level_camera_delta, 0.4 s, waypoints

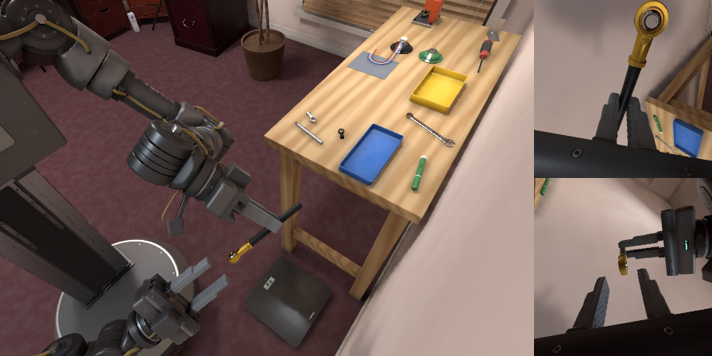R -114 510 193, 80 -35 48, -55 -75 37, 36. L -13 459 263, 75 62 -21, -24 56 79, 11. Camera 683, -4 79 61, 100 5 0

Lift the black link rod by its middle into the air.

R508496506500500500491 L500499500500500500489
